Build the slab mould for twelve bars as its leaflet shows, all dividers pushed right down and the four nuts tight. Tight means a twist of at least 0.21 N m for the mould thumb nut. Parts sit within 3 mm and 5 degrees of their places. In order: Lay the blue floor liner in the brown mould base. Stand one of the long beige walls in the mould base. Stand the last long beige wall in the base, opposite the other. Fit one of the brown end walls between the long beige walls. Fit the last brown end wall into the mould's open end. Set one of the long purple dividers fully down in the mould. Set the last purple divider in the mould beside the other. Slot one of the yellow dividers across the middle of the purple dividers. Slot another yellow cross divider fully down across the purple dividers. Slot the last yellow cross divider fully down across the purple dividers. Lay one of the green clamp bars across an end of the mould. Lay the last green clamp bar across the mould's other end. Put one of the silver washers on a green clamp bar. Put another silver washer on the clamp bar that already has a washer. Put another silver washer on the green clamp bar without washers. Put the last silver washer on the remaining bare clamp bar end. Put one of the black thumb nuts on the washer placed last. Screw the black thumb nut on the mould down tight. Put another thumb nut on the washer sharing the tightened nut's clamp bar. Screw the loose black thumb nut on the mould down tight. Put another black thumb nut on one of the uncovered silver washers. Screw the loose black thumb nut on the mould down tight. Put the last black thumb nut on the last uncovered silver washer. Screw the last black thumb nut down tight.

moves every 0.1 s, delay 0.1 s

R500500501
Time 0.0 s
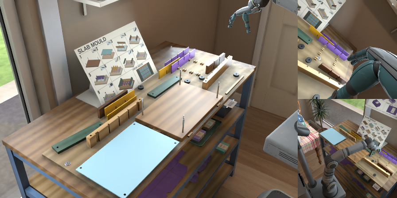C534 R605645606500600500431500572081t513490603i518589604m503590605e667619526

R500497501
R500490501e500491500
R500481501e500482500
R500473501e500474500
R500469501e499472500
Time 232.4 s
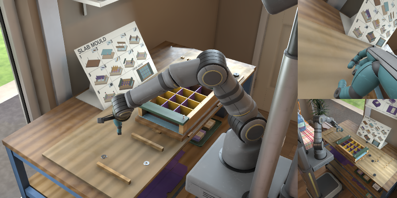C534 R468704488499600500481500598018t514518590i514560591m505536562e542618453

R474524457500491499500
R480518468500493500500
R487512478500495500500
R493506489
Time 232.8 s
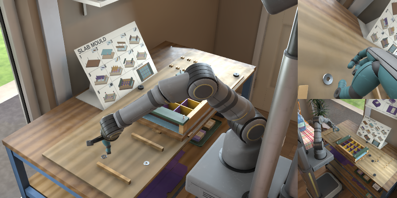C534 R460711474500600500472500596018t514518590i514560591m505536562e537624449

hold
hold
hold
hold
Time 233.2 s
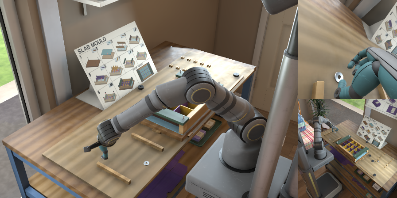C534 R458712472500600500470500595018t514518590i514560591m505536562e536625448

R501504501
R502509501
R502513501
R501513501
R501510501
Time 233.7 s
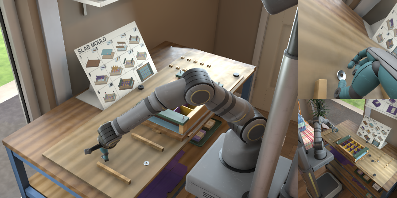C534 R459716472500600500470500595018t514518590i514560591m505536562e535626448

R500506501
hold
R500501501
hold
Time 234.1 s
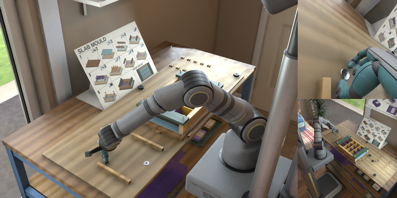C534 R459718472500600500470500595018t514518590i514560591m505536562e534627447

hold
Rt500505500i500496500
hold
Ri500496500
Ri500496501
Rt500502500i500496501
Ri501496500
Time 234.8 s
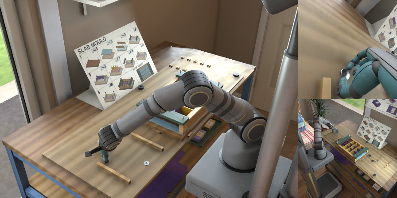C534 R459718472500600500470499595010t514523590i514555592m505536562e534627447

Rt501502500i501495500
Rt501503500i501495500
Rt500499500i500499500
Rt500502499i500497498m500500498
